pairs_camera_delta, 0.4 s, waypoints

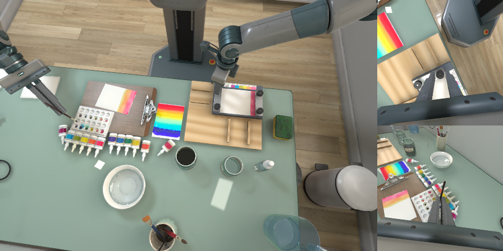R -451 -52 686, 43 74 52, -78 59 -19, 5. L 125 -156 803, 1 32 95, 42 -86 28, 32. Base. Camera 770, -1 -32 -95

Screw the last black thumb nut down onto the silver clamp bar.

R: position x=+0 y=+0 z=+0 grip=-5 | L: position x=+0 y=+0 z=+0 rotation rx=+0.4 ry=+7.5 rz=+22.4 grip=-12 | base forward=+0 left=+0 turn_left=+0.0
